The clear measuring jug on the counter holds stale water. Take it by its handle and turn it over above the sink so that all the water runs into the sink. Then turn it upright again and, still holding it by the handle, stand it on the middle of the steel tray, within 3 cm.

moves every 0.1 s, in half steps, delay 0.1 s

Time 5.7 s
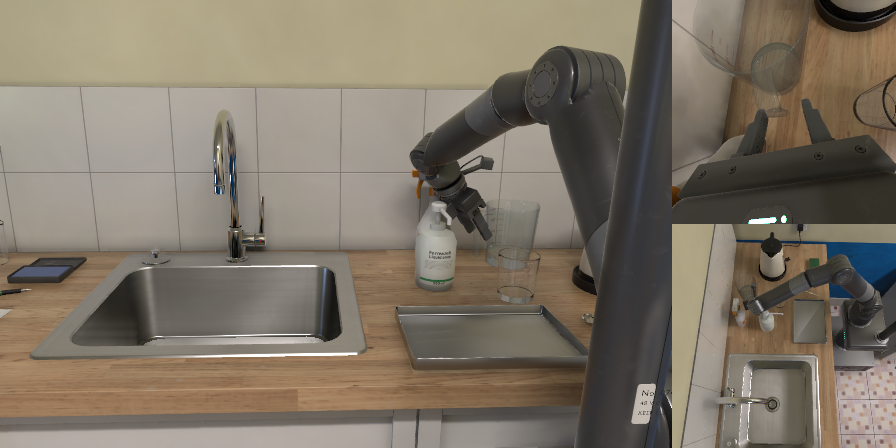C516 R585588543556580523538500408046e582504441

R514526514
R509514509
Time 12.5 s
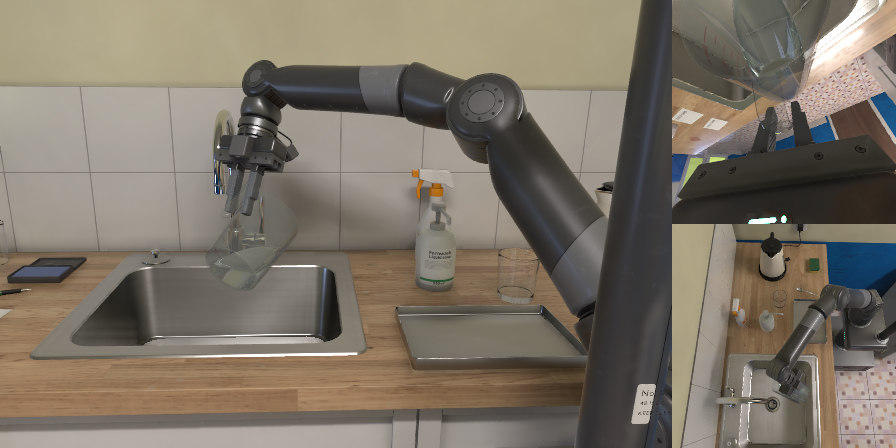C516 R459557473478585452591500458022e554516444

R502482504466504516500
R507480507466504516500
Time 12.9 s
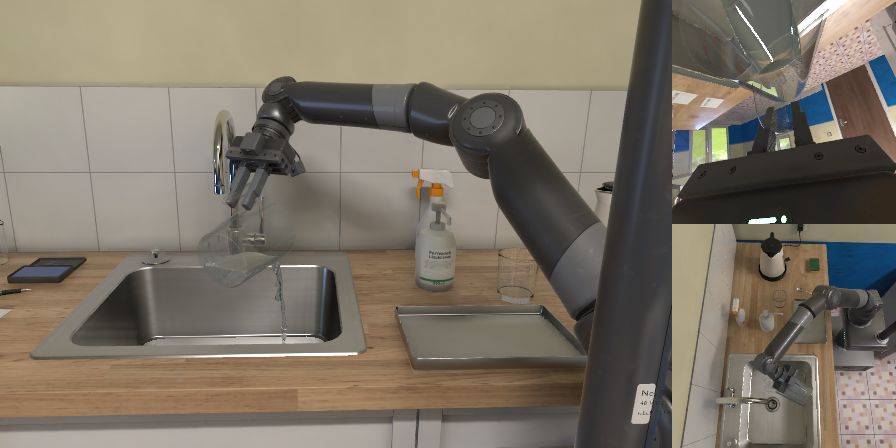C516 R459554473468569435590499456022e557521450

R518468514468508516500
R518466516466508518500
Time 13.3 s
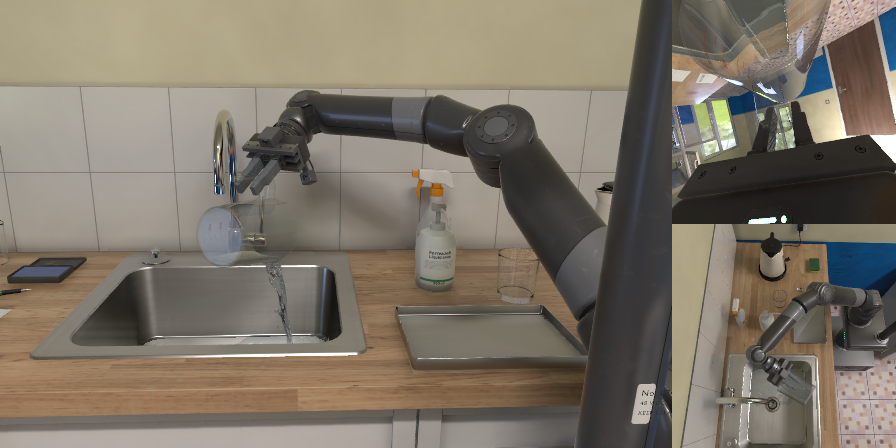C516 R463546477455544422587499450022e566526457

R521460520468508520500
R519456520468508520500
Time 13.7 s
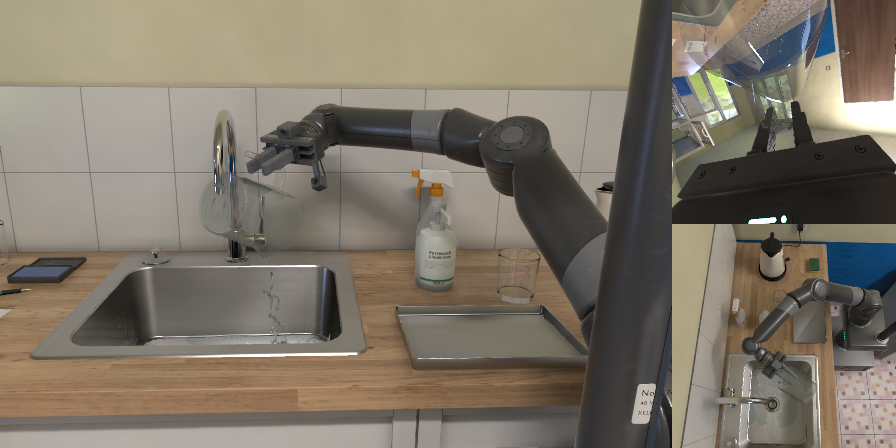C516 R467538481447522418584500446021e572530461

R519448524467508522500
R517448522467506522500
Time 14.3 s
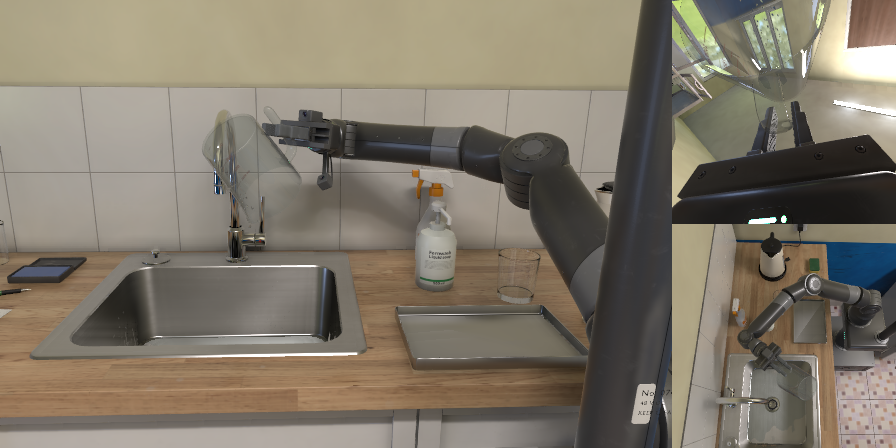C516 R472522488441480422580499440021e582536466

R511442521471506524500
R511444521471504524500
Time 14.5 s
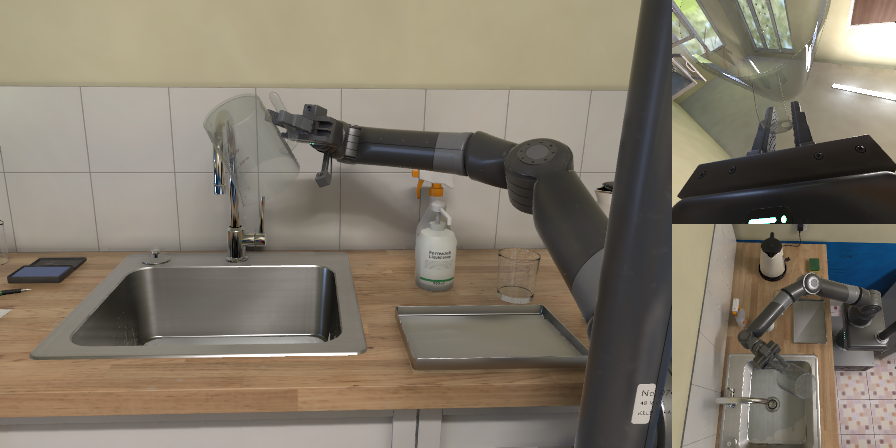C516 R474516490441466426578499438021e584539468

R508448519472504522500
R506456515474502519500
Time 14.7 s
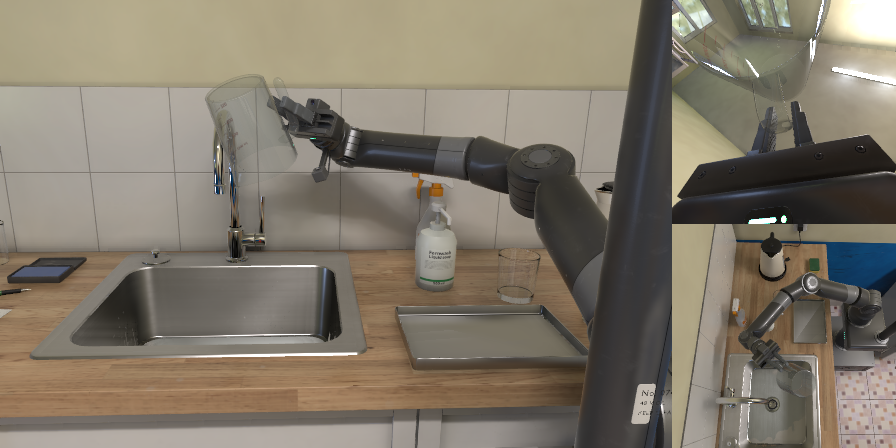C516 R475510492444454431578500437021e585541469

R503466510482502514500
R503478506489500509500
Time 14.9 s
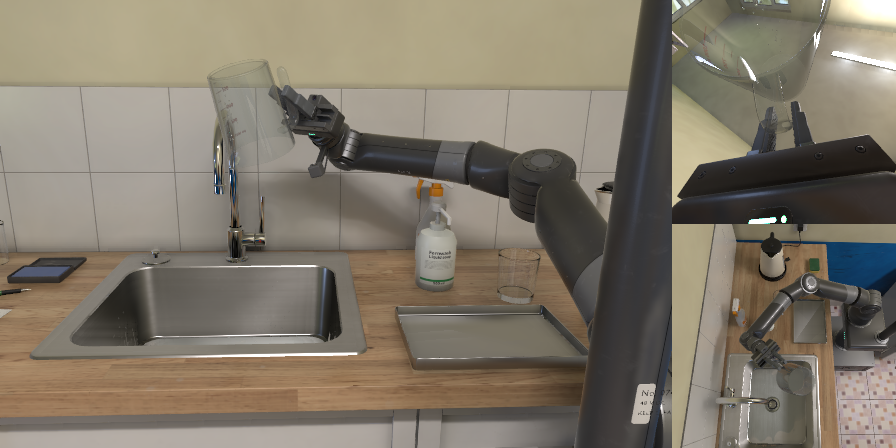C516 R475505494447443437577499436021e586544470

R502488502495500507500
R500496500497500504500
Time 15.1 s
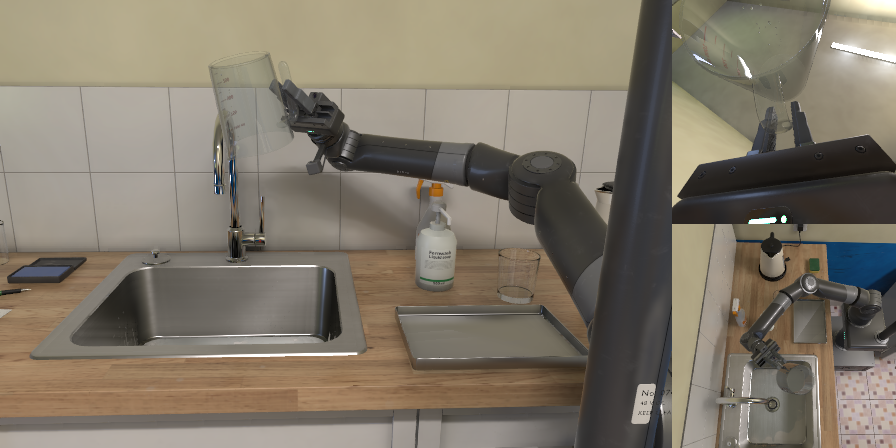C516 R475504495448441438577499436021e586544470

hold
R500500500
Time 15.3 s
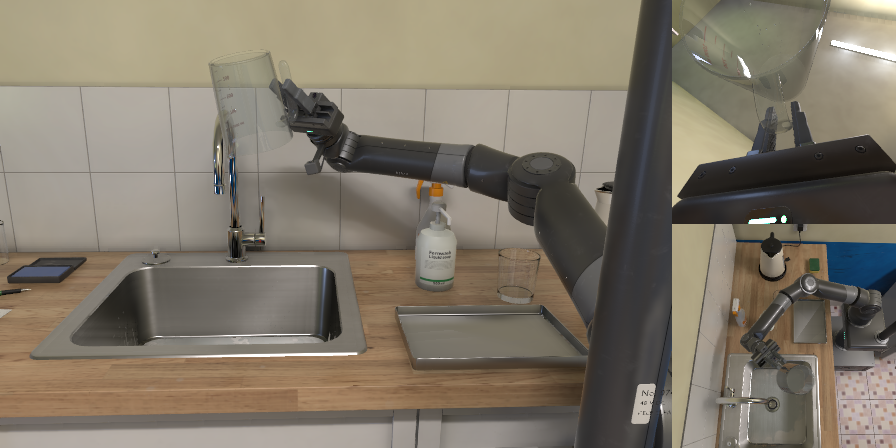C516 R475504495449440439577500436021e586545471

hold
R501502496502500498500
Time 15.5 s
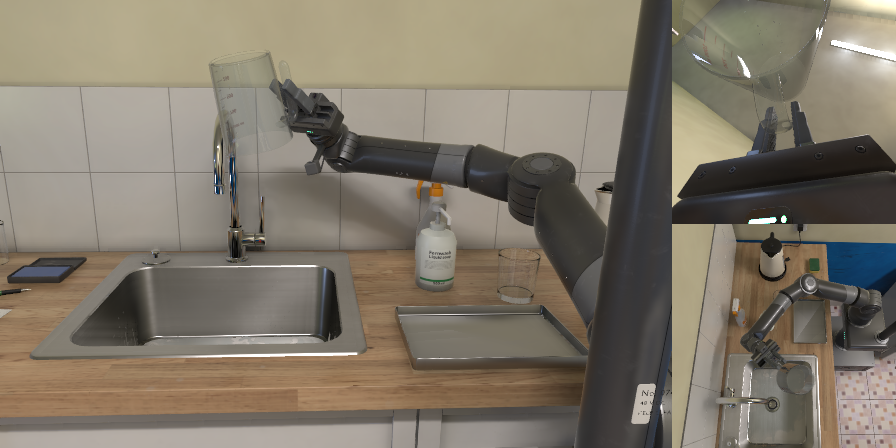C516 R475504495449440439577500436021e586545471

R501504492507500495500
R502508486515500488500
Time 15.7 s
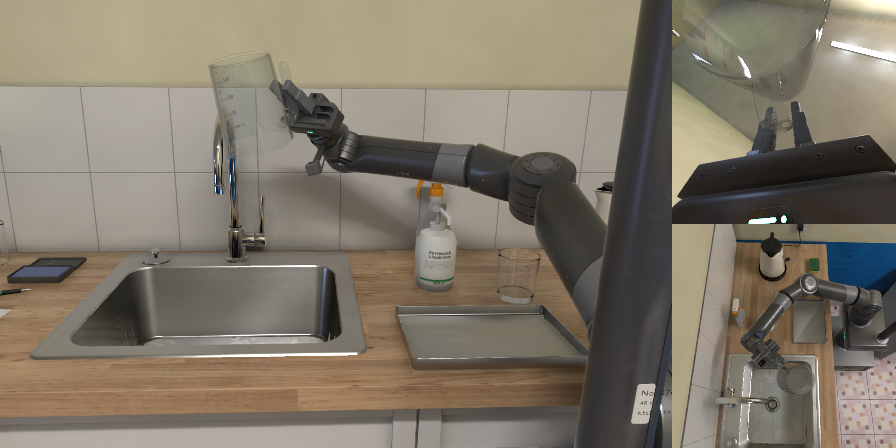C516 R475504494448442438577500436021e587544470

R503512479520500483500
R505516473526500479500
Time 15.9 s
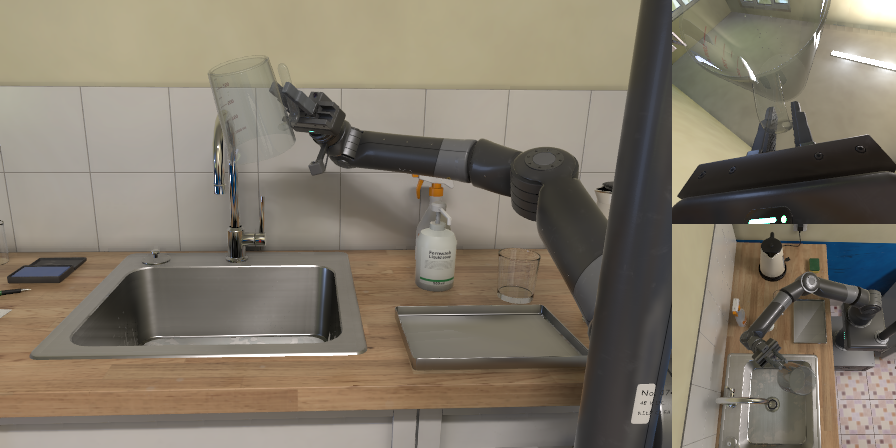C516 R476506492444451433577500436021e588540469

R504520469529502476500
R504520465529502476500
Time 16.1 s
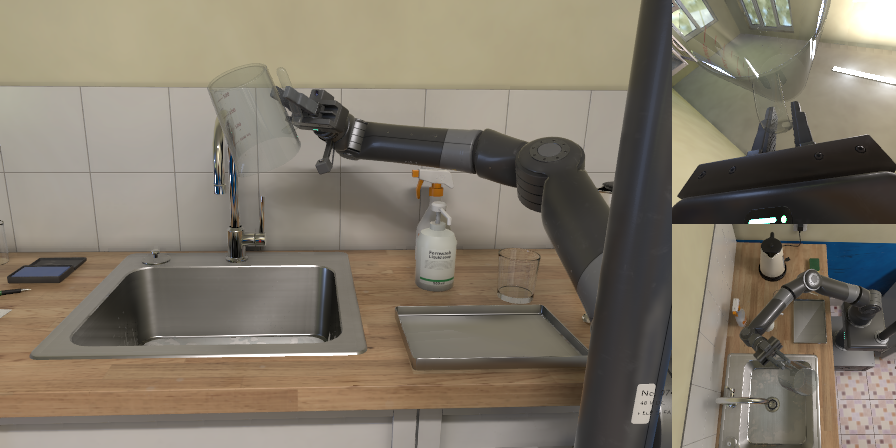C516 R476508490441460430577500436021e588538468

R502522466529502476500
R502524466529500474500
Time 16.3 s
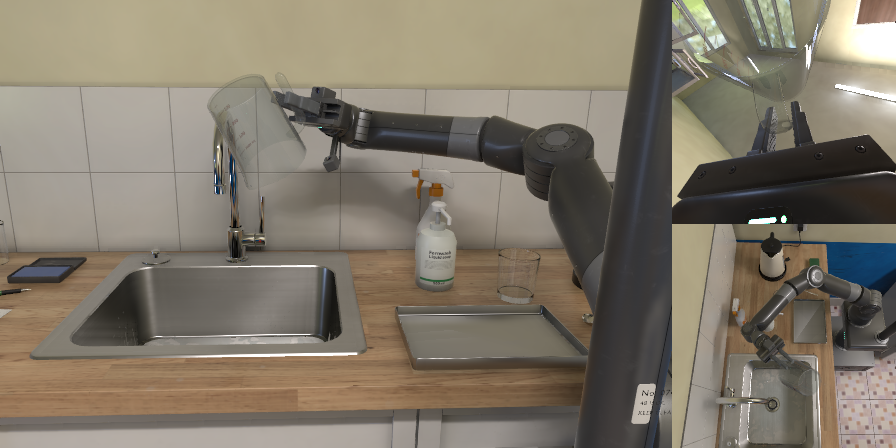C516 R476510486438473427576500435021e590532465

R504524465529502474500
R503526463529502474500
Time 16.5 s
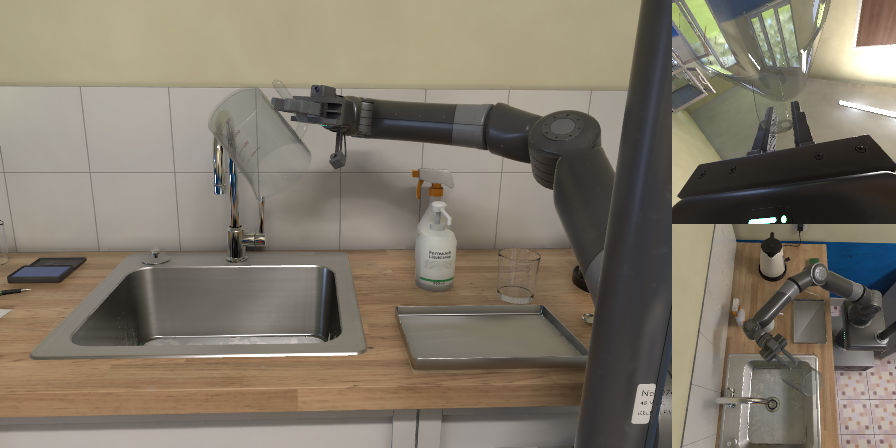C516 R477513481435491424576500435021e591524459

R504526465531502476500
R504528465529502474500
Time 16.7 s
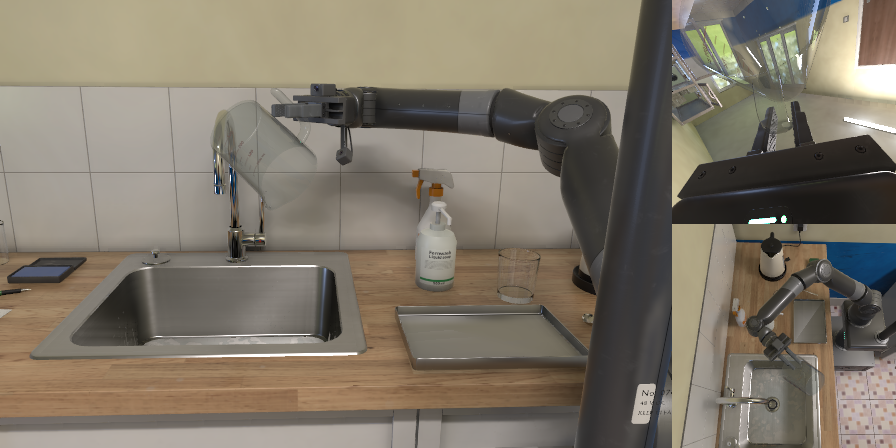C516 R477516479434502425575500434021e591521457

R508528467529502474500
R510530466529502474500
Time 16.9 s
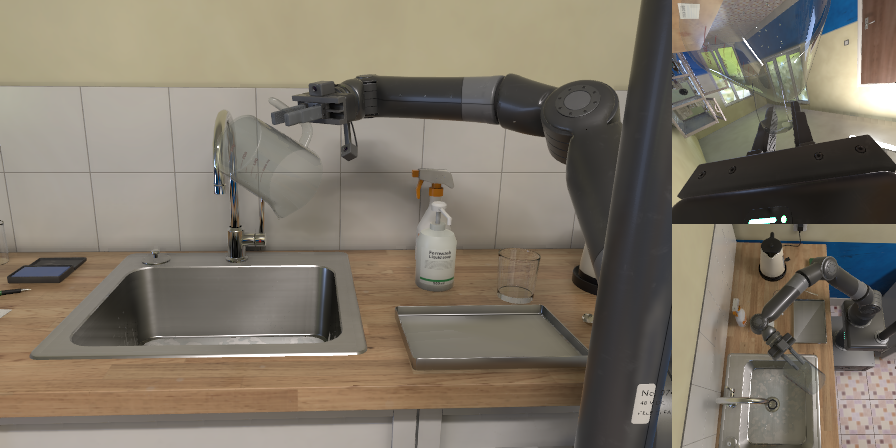C516 R478519475435516426575500434021e592516453

R514532468529502474500
R516532468529502474500
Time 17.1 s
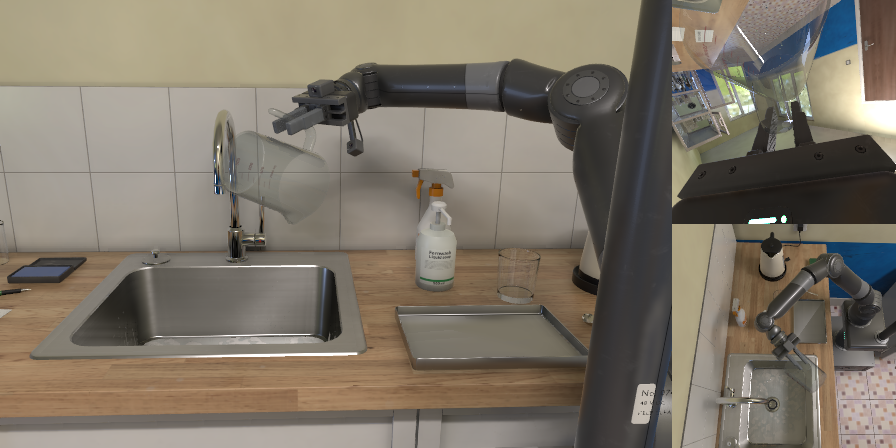C516 R479523471437534430574500433021e592508445

R518534469529502474500
R522534469529502474500
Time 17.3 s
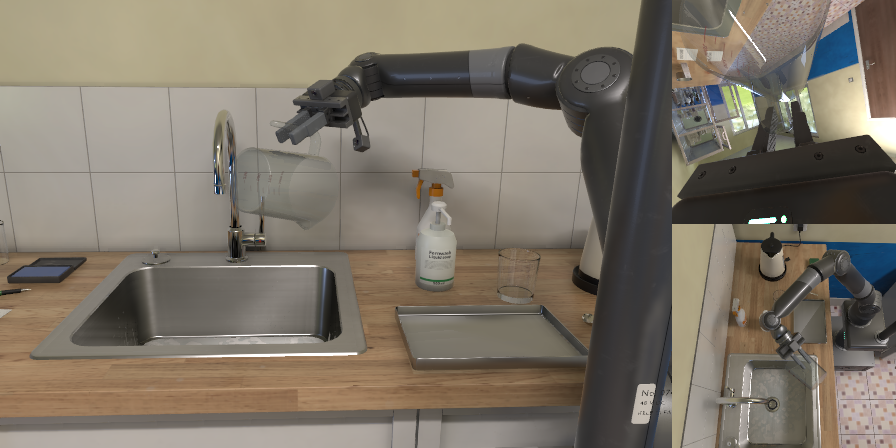C516 R481525468439544434574500432021e592505442

R527536470529504474500
R531536474529504472500
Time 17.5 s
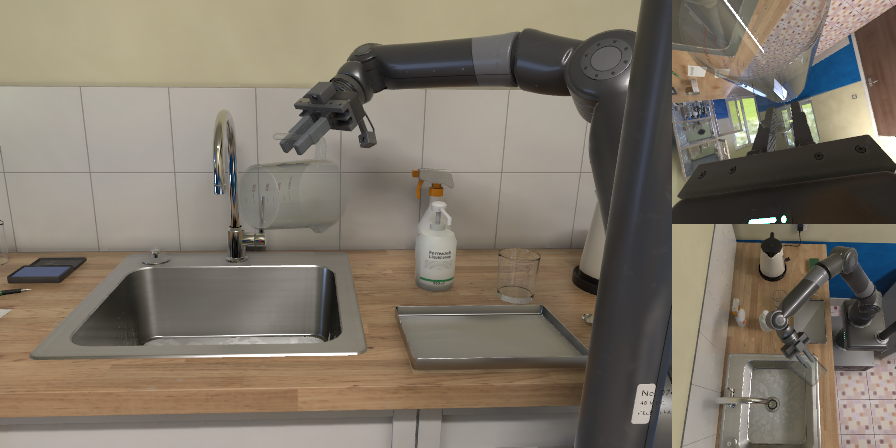C516 R484530464445559441573500431021e592497432

R533538474529502472500
R535538475529502472500
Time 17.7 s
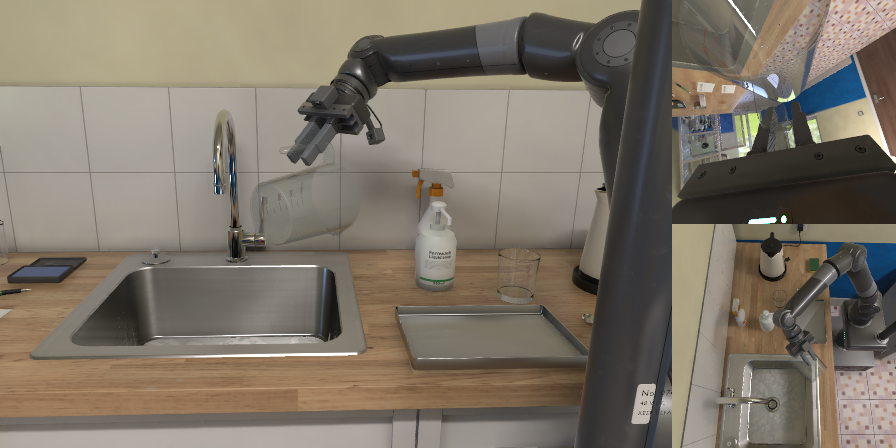C516 R487534461451570449572500431021e592493425

R539540477529504472500
R544540478529504472500
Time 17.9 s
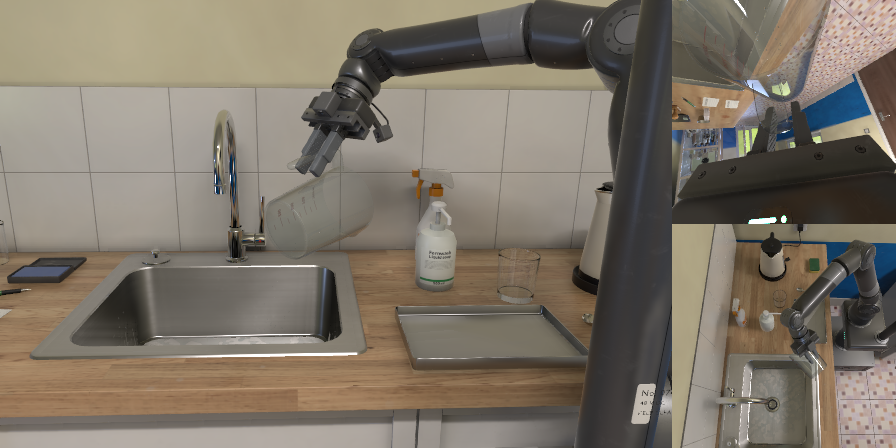C516 R492539459458580457571500430021e591489416

R548542480527502472500
R554542479527502470500
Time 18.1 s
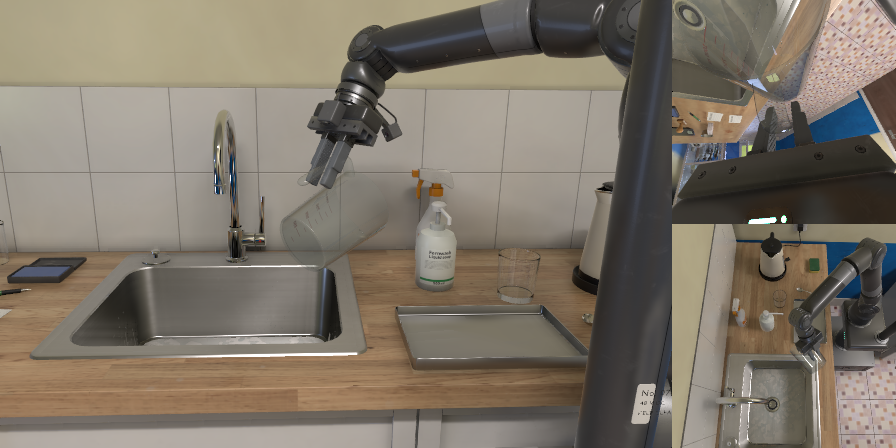C516 R497543457466588466570500429021e590485408

R556542481528502470500
R560542482529502472500
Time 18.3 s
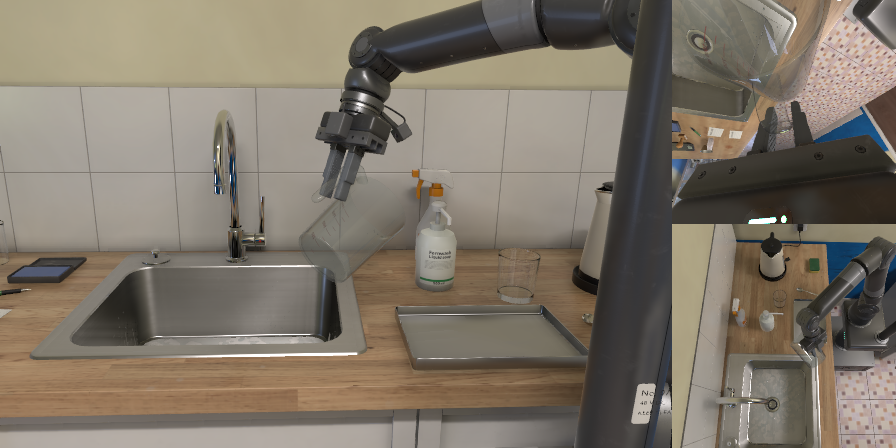C516 R502548454475594476570500428021e589483398

R564544484527502472500
R568546483527502470500
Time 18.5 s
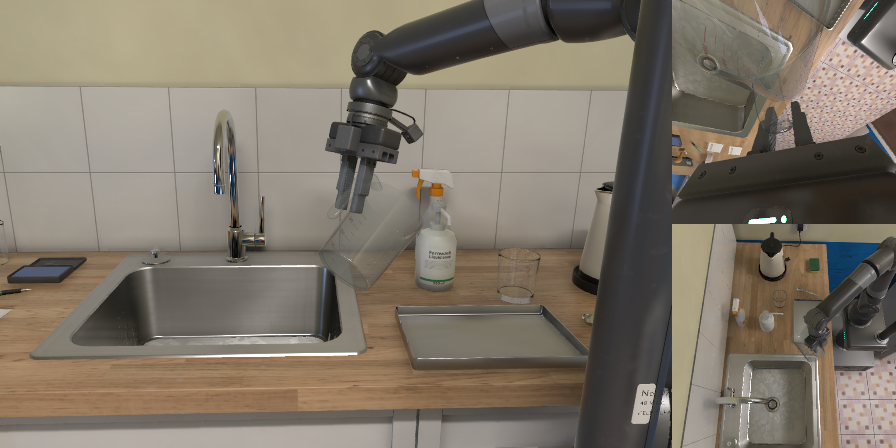C516 R507551453482597483569501428021e588481393

R570546483528502470500
R573544485528502470500
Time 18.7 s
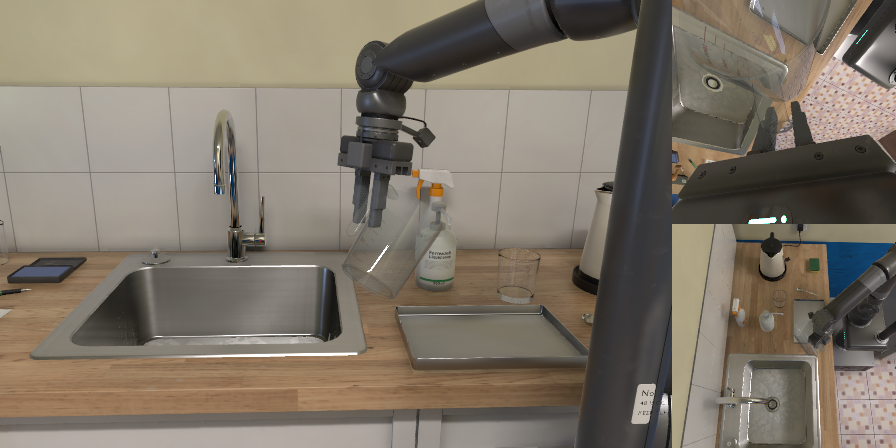C516 R515557451492599493569500428021e585480383

R575544487527502470500
R575546489527502470500e467508417
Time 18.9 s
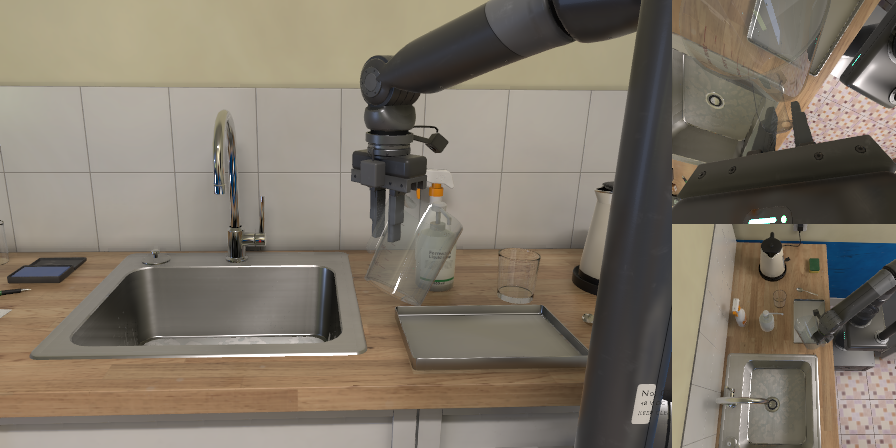C516 R524563450505600505568500427021e580480368

R573548489527502470500e466512422
R571548491526502468500
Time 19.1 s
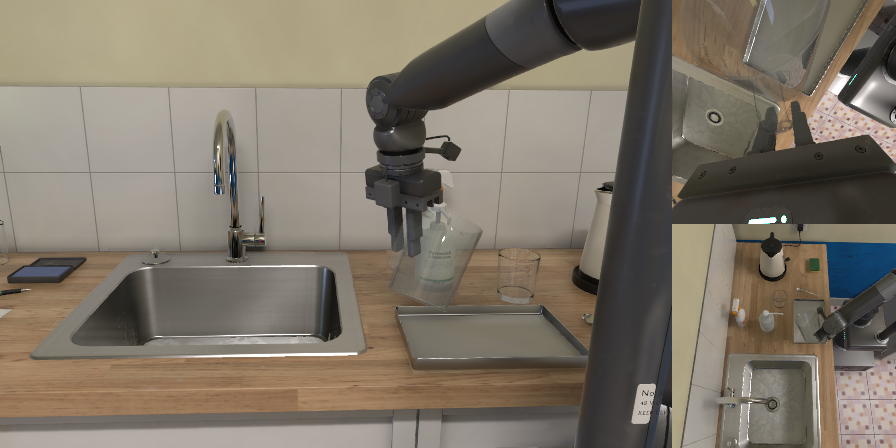C516 R532568448516598515568500426021e577481360

R567548491526502468500e480510450
R562550494527502470500e490508469
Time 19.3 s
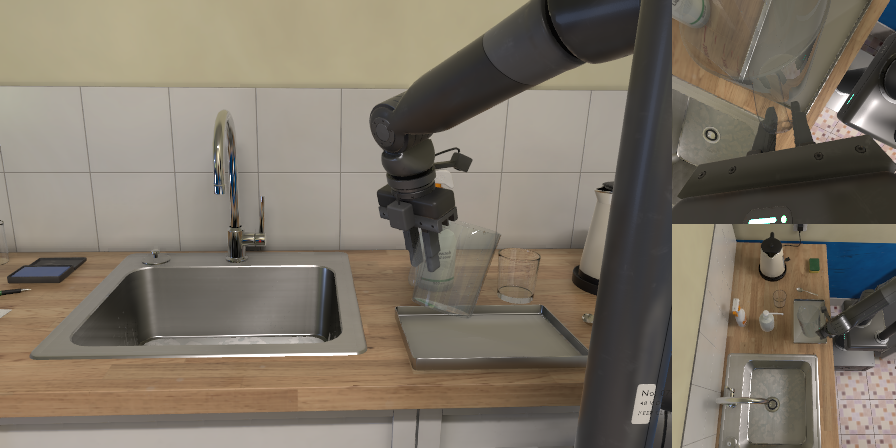C516 R538572448524595521567500426021e575482357

R554552495527502472500e497502488
R546552496525500473500e497498508
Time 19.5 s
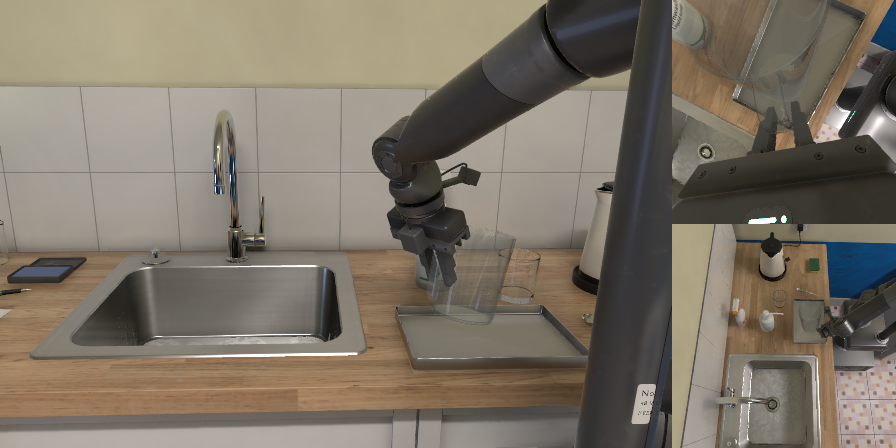C516 R544577447534589530567500425021e574483353

R540550497521500477500e492498519
R526540499512500486500
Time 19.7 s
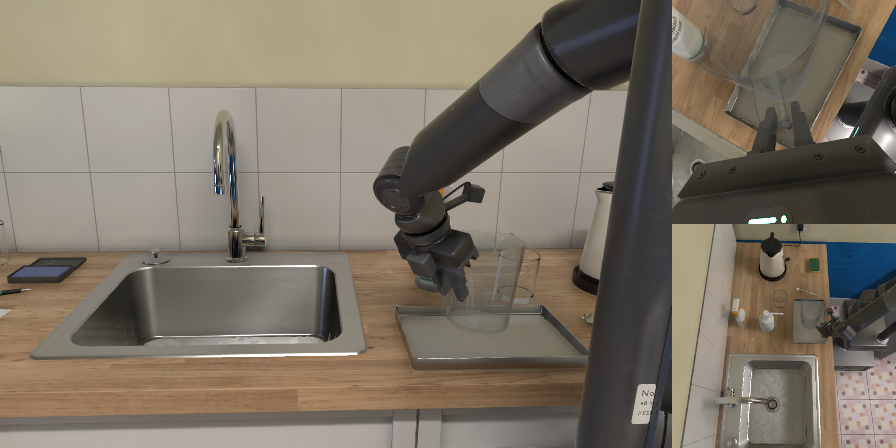C516 R549583447542582538567500426021e574483354

R514530498505500493500
R504520499
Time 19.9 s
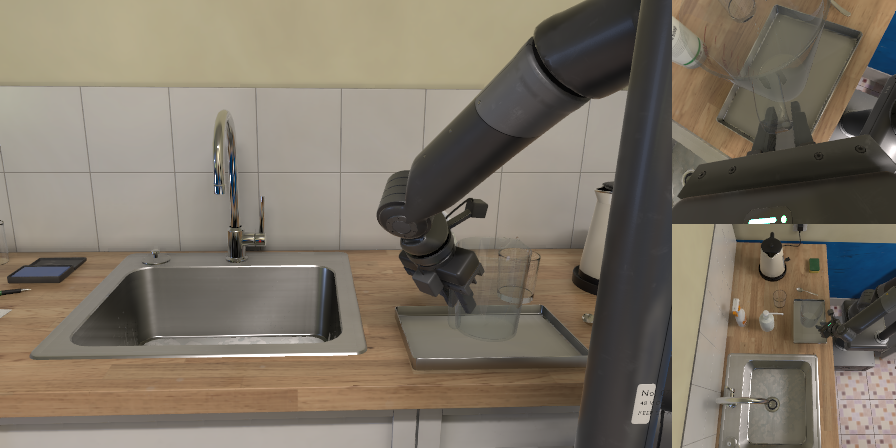C516 R551587447546579541567500425021e573482356

R502516500
R500512500
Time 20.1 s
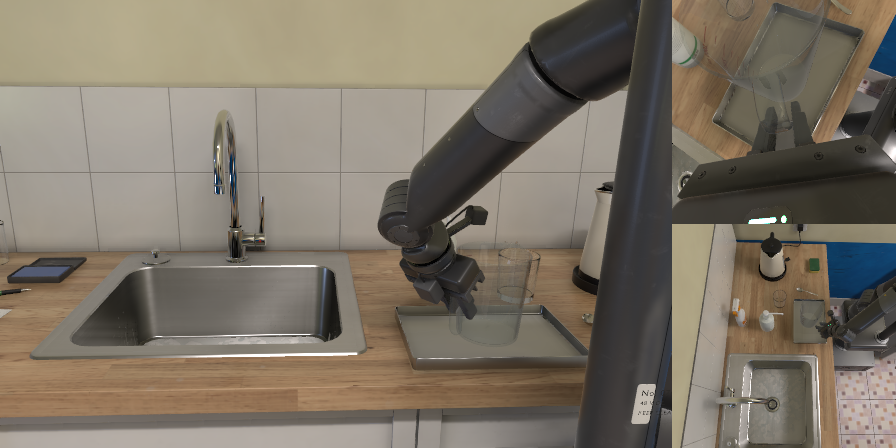C516 R552589447546579541567500425021e573482358

R500510500
hold
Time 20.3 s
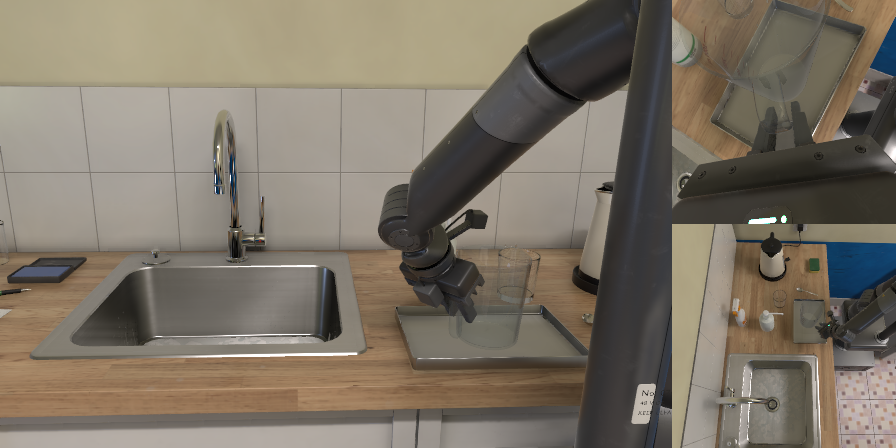C516 R552590447546578541567500425021e573482360

hold
R500498500500500500500
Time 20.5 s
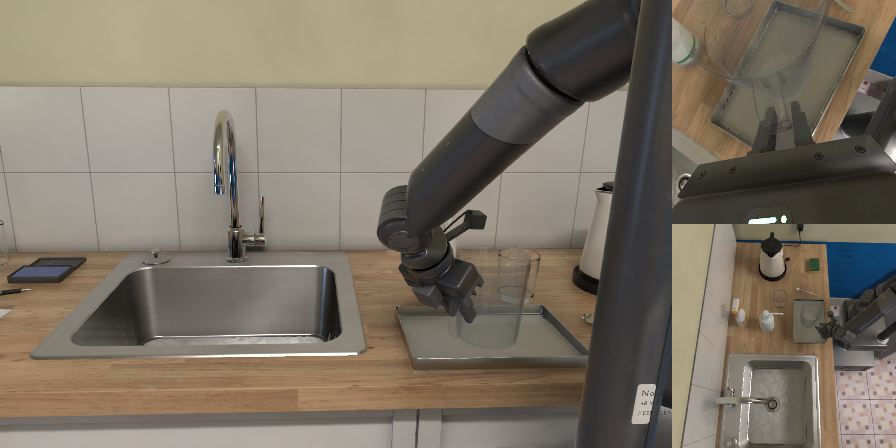C516 R552591447547578542567500425021e573482361

hold
hold
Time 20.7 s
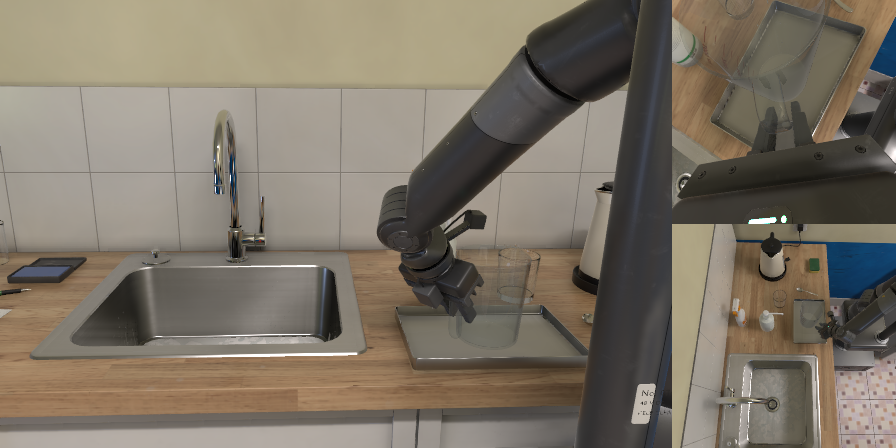C516 R552590447546578541567500425021e573482360

hold
hold
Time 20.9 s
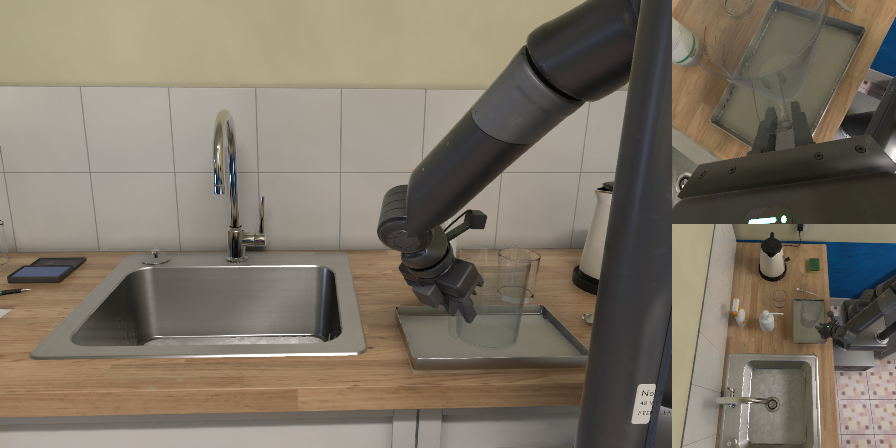C516 R552590447546578541567500425021e573482361

R500500500500500500528
hold
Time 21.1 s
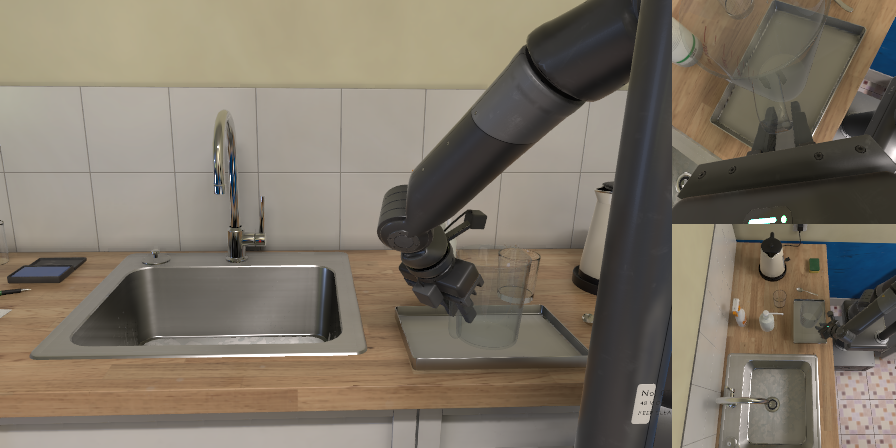C516 R552590447546578541567500425021e573482361

hold
hold
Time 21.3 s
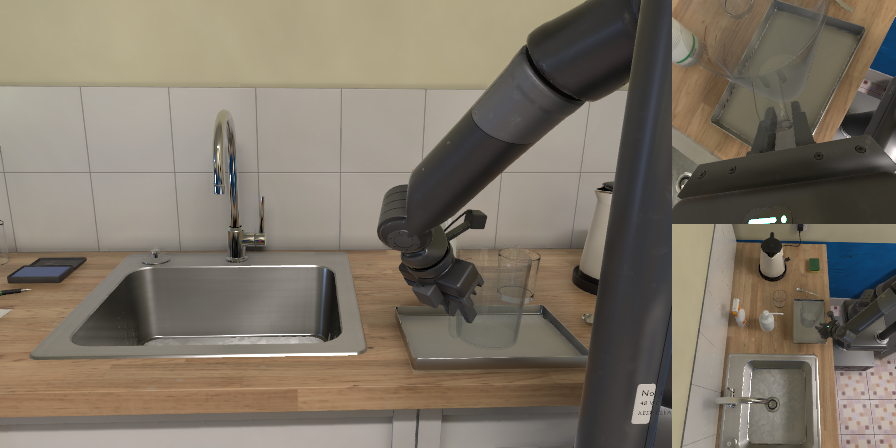C516 R552590447546578541567500425027e573482361

hold
hold
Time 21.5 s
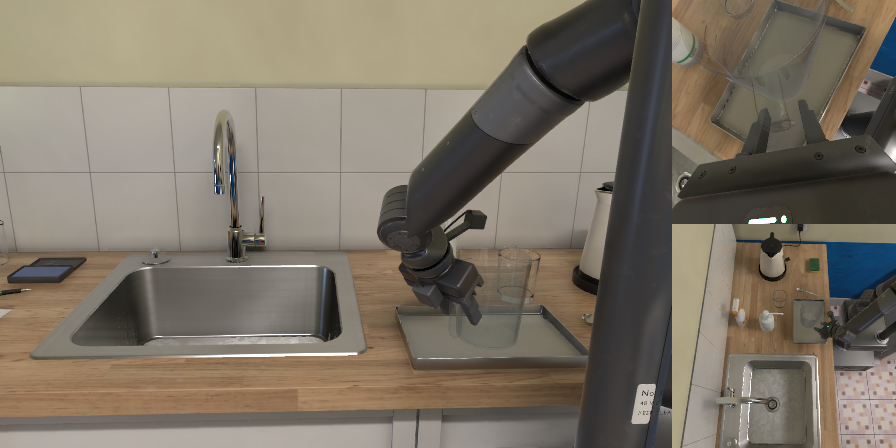C516 R552591447546578541567500425045e573482361

hold
hold
